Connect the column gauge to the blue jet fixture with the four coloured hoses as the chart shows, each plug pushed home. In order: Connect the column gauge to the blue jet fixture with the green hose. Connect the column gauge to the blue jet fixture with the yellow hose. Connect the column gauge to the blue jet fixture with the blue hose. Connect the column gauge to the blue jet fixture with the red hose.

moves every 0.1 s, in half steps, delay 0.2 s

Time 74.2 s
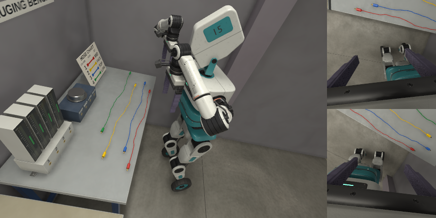C544 R529641488500600500475500597128e516608553 L532644410500600500475500597128e568611353

hold
B500500504
B500500513
B500500525
L501500498 B500500538
B500500549
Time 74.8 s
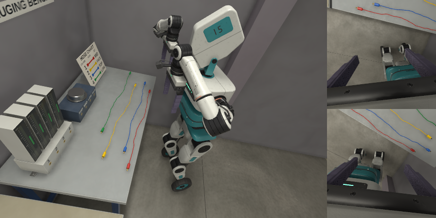C544 R528641485500600500471500596128e513608549 L535644407500600500471500596128e572611352

R500500497 L501500498 B500500559
L501500498 B500500566
B500500571
B500500574
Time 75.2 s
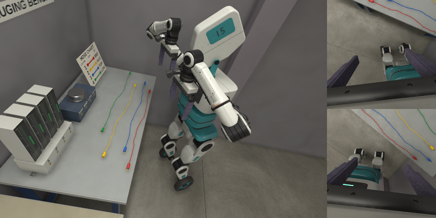C544 R527641473500600500457500590128e504608537 L545644398500600500457500590128e587611349

B500500574
B500500573
B500500569
B500500563
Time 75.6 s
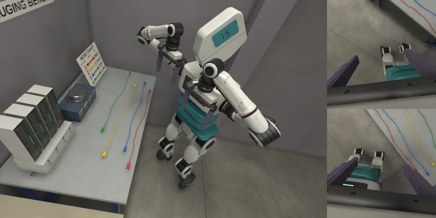C544 R528641456500600500438500578128e491608513 L563644386500600500438500578128e614611348

B500500555
B500500546
B500500534
B500500522
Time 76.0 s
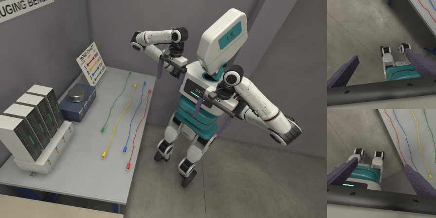C544 R533641441500600500424500564128e484608487 L580644380500600500424500564128e642611354

R499500502
L497500500 B506500501
R499500502 B518500498
B532500497
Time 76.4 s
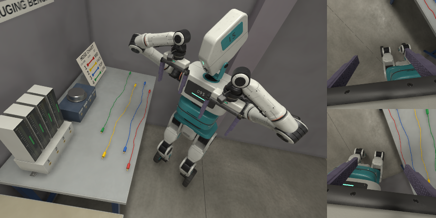C544 R534640438500600500421500561128e483608481 L584644379500600500421500561128e646611355

B544500495
B553500494
B558500494
B560499494
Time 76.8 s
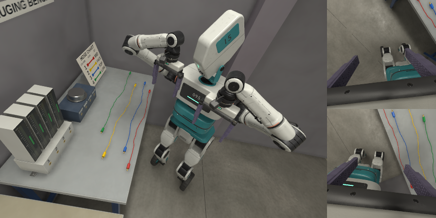C544 R524641427500600500422500562128e476608473 L573644367500600500422500562128e637611345

R500500500 B559499495
B555500495
B547500495
B537500496
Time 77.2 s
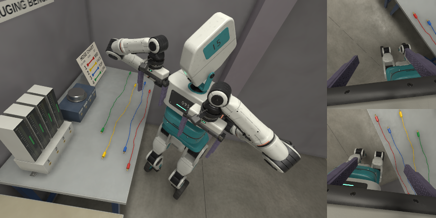C544 R504641406500600500423500564128e456608451 L552644345500600500423500564128e615611320

B525500498
B511500499
B501500495
B498500487
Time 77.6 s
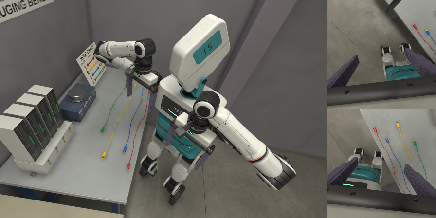C544 R496641397500600500424500564128e448608443 L544644335500600500424500564128e606611310

B499500477
B501500467
B501500458
R499500502 L499500502 B501500449
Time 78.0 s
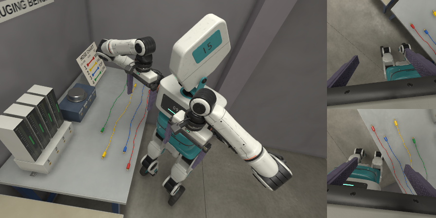C544 R495641402500600500428500569128e450608451 L539644338500600500428500569128e599611308

B500500441
B500500435
L499500502 B500500430
B500500426
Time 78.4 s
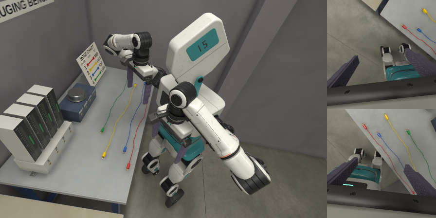C544 R493641414500600500439500579128e454608466 L526644343500600500439500579128e583611305

B500500423
R500500503 B500500421
B500500421
B500500423
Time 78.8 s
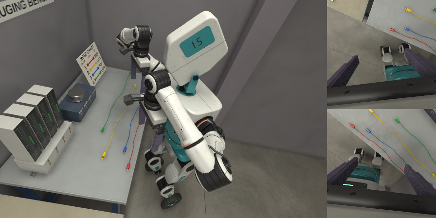C544 R492641434500600500462500592128e470609496 L506644357500600500462500592128e548611306

B500500426
R501500498 B500500431
B500500436
B500500442
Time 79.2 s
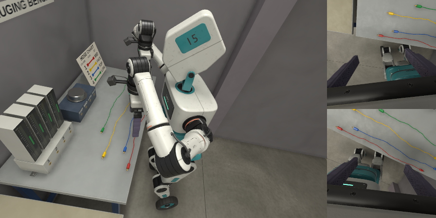C544 R496641451500600500484500599128e488609517 L491644373500600500484500599128e521611314

B500500450
B500500459
R498500499 L500500497 B500500469
B500500478
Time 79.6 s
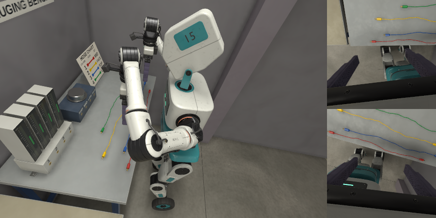C544 R500641461500600500498500600128e501609526 L485644385500600500498500600128e507611321

B500500489
R500500497 L501500498
hold
hold
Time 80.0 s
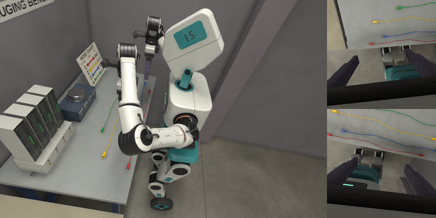C544 R502641465500600500504500600128e508609531 L482644389500600500504500600128e500611325

hold
hold
R495508516502506501460 L495508504499496502460
R489516534502512501460e526504532 L490516507499490502460e503492502
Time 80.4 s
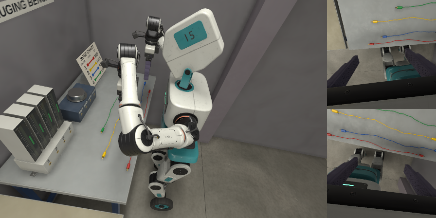C544 R502641464500600500504500600128e507608530 L483644389500600500504500600128e500611325

R484524553503516502460e546504548 L485524513498484503460e509484504
R482530569505522504460e558506556 L479528517496480505500e508480509
R475536582504526505460e567512561 L475534519496476505460e505480514
R472542589505528506460e572516557 L471540521496474505460e498486516
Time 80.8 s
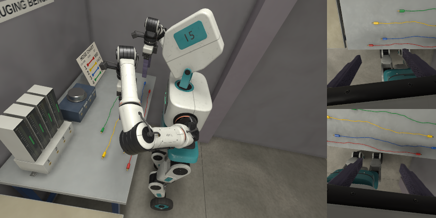C544 R498646475498600503516498599084e516610540 L479649391498600498492502600091e501608326

R472544592506530505465e568520549 L471542521495474506460
R474542593506530505500e554532544 L471540521495474506476
R474542593506530505500e540544540 L473540522496474505500
R472544592506530505500e533550535 L473542522497474508500
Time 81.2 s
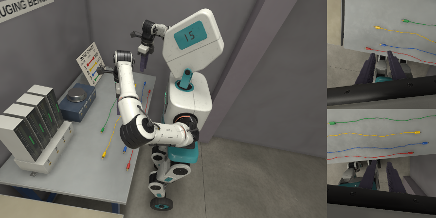C544 R492655495496600507538495592029e530615552 L473658396495600493472505596028e499606331

R472544592506530505500e531550531 L473542519497474508500
R475542592508530506500 L473542519496474505500
R474544593508530506500 L471542521496472505500
R472544592508528506500 L473544522495474506500
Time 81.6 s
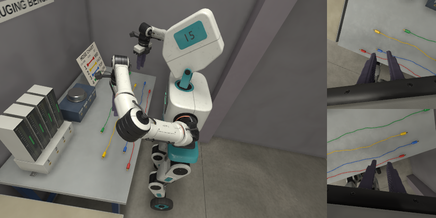C544 R487665516495599512558493581029e538626559 L467667401493599489453507588028e495607337

R472544592506528505500 L474544521495474506500
R474544591506530505500 L474542521497474508500
R474546591508530506500 L473542519498474506500
R474546591508530506500 L473544519496474505500
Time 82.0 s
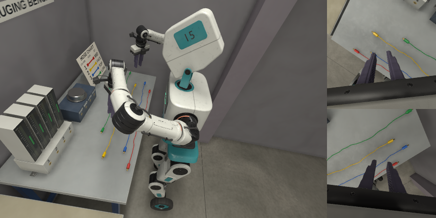C544 R482674534495599516573493568029e542634562 L462675405492598484438507578028e492608343

R472546592508530506500 L474546521495474506500
R472546592508528506500 L474546521495474506500
R474548591506528505500 L474546521498474506500
R475548589505530506500 L474546521497474508500e487514543
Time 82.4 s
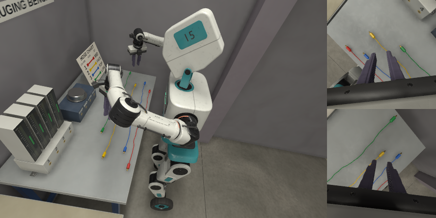C544 R476684554496597522586492550029e546640564 L456685409491597479423507563028e487611352

R473548588507528508500 L474548521495476506500
R472550589508528506500 L477548520496476505500
R472550587508528506500 L475550519496476505500e481538538
R473552585508528506500 L474552518495476506500
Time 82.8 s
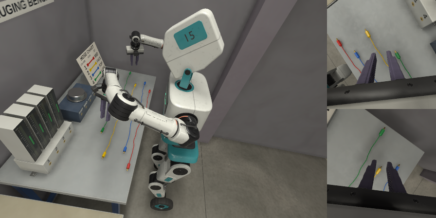C544 R471697576499596527596494527029e546643564 L450697414492596473411505545028e483616364

R473554585505528506500e470492493 L475554519497476508500
R474556583505526506500 L477554520498476506500
R473556578507524508500 L478558519496478505500
R478558569506522505500 L481558515496480505500
